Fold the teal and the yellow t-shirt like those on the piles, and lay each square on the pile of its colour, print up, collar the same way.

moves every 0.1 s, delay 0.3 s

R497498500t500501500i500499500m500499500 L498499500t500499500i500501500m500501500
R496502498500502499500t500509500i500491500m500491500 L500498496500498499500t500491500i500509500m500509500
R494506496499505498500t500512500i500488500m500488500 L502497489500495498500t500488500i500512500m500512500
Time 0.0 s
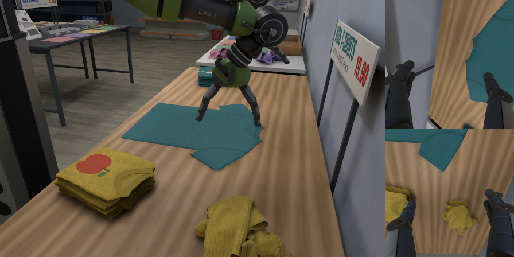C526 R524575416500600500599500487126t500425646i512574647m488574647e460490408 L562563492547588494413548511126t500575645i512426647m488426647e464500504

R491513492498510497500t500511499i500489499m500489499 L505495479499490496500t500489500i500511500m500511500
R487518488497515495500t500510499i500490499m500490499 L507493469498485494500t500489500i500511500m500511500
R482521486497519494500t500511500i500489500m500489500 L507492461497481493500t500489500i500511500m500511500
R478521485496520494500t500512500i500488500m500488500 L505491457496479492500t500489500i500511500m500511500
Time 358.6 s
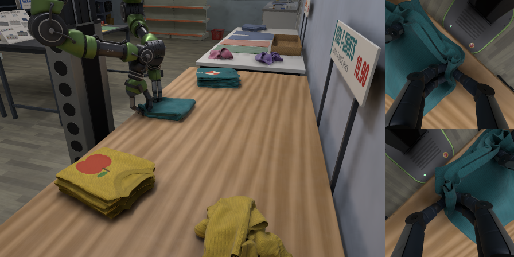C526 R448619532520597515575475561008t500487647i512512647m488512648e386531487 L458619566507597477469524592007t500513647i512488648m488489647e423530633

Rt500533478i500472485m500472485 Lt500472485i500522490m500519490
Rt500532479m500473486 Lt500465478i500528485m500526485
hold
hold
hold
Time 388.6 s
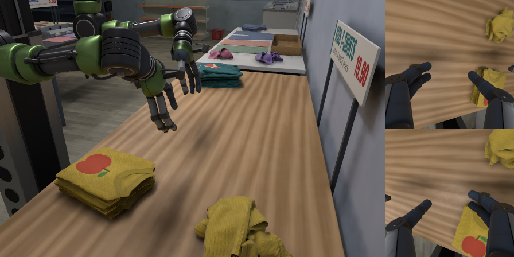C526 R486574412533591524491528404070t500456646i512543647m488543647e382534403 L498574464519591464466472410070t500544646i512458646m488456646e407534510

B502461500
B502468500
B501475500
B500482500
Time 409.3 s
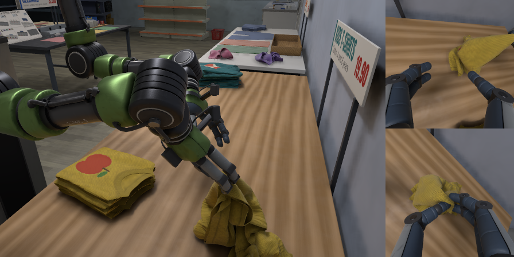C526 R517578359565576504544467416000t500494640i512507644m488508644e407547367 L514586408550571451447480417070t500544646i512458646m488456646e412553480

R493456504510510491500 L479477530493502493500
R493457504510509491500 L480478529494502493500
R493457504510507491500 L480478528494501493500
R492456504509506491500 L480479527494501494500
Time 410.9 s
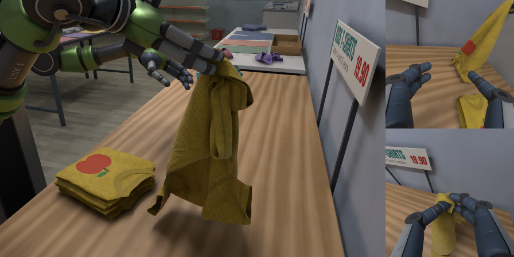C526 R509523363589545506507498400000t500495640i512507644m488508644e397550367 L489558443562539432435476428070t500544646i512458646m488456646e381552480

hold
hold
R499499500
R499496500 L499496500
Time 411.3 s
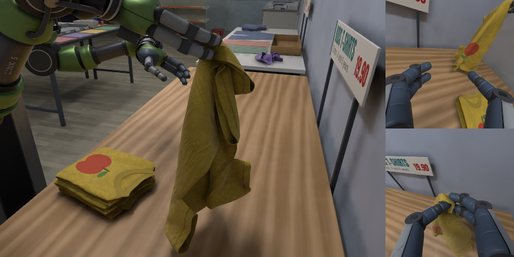C526 R508520363590542506506500400000t500495640i512507644m488508644e397550367 L488557445562537431435476428070t500544646i512458646m488456646e381551479

R499489500e501491499 L499490500e501491500
R499480500e501482500 L499481500e501482500
R499471500e502474499 L499472500e501475500
R498468501e503472499 L499468501e502473500
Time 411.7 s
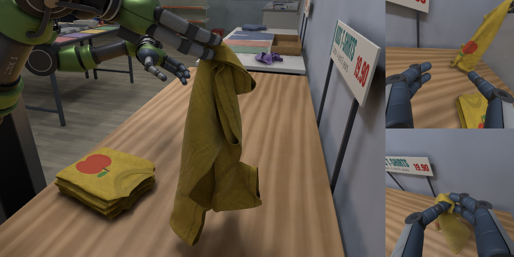C526 R508519363590542506506500400000t500495640i512507644m488508644e397550367 L488556445562537431435476428070t500544646i512458646m488456646e381551479

R498469501e502472499 L499469501e501473500
R499470501e501472499 L499470501e501473500
R499471500e501472500 L499472500e501472500
R499472500e500472500 L499472500e501472500
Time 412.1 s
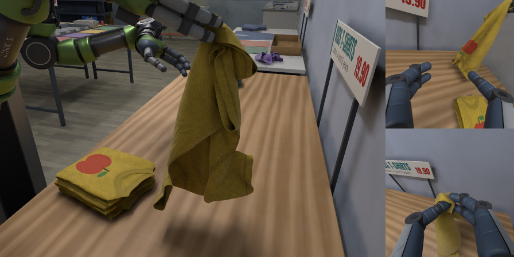C526 R508510363590542506506500400000t500495640i512507644m488508644e398541367 L488548445562537431435476428070t500544646i512458646m488456646e381543479

R499472500e500472500 L499472500e501472500
R499474500e499472500 L499474500e500472500
R499478500e496474501 L499478500e500472500
hold
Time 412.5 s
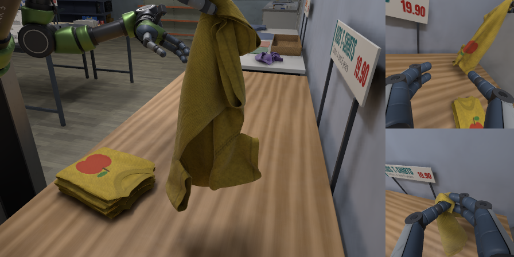C526 R508501363590542506506500400000t500495640i512507644m488508644e398532367 L488539445562537431435476428070t500544646i512458646m488456646e381534479

hold
R498498501
hold
hold
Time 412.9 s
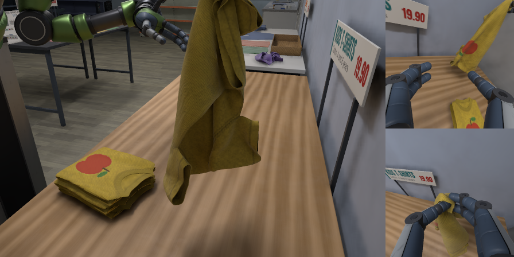C526 R508495363590542506506500400000t500495640i512507644m488508644e397525367 L488532445562537431435476428070t500544646i512458646m488456646e381527479

hold
hold
hold
hold
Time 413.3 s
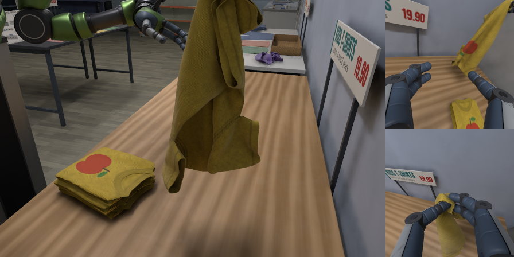C526 R508495363590542506506500400000t500495640i512507644m488508644e397525367 L488532445562537431435476428070t500544646i512458646m488456646e381527479

hold
hold
hold
hold
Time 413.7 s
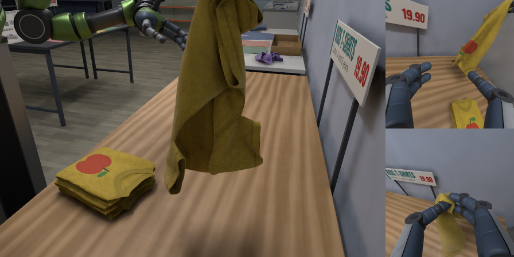C526 R508495363590542506506500400000t500495640i512507644m488508644e397525367 L488532445562537431435476428070t500544646i512458646m488456646e381527479

hold
hold
hold
hold
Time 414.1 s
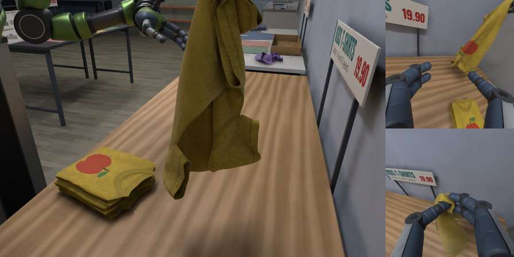C526 R508495363590542506506500400000t500495640i512507644m488508644e397525367 L488532445562537431435476428070t500544646i512458646m488456646e381527479

hold
hold
hold
hold
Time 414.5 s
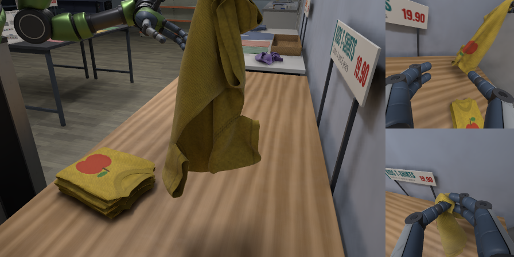C526 R508495363590542506506500400000t500495640i512507644m488508644e397525367 L488532445562537431435476428070t500544646i512458646m488456646e381527479

hold
hold
hold
hold
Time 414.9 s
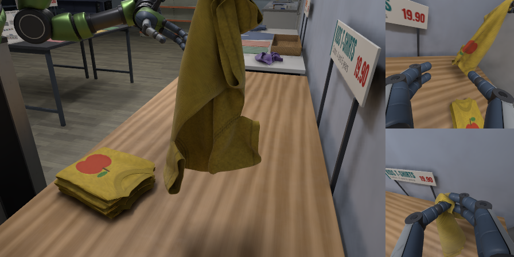C526 R508495363590542506506500400000t500495640i512507644m488508644e397525367 L488532445562537431435476428070t500544646i512458646m488456646e381527479

hold
hold
hold
hold
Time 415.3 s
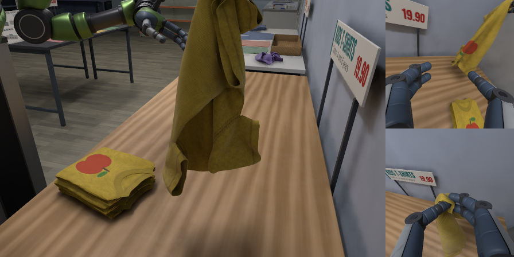C526 R508495363590542506506500400000t500495640i512507644m488508644e397525367 L488532445562537431435476428070t500544646i512458646m488456646e381527479

hold
hold
hold
hold
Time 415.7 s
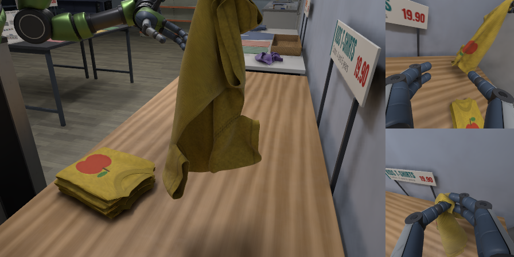C526 R508495363590542506506500400000t500495640i512507644m488508644e397525367 L488532445562537431435476428070t500544646i512458646m488456646e381527479

hold
hold
hold
hold
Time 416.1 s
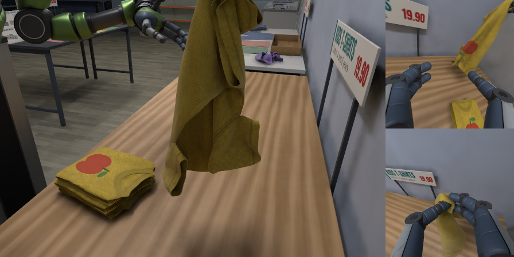C526 R508495363590542506506500400000t500495640i512507644m488508644e397525367 L488532445562537431435476428070t500544646i512458646m488456646e381527479

B500501500
B499505500
B497512500
B495520500
B494528500
